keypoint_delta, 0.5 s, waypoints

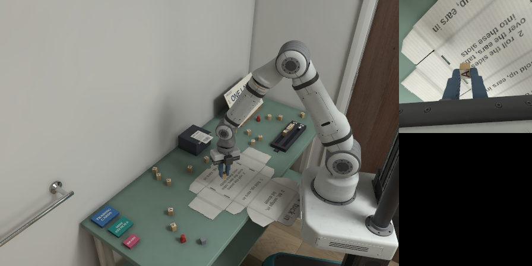R 109 1041 1145, 0 100 -1, 94 0 34, 17. Base. Camera 1123, 0 59 81, 100 -1 0

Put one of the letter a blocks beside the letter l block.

R641500654515500515486500486 B500500500
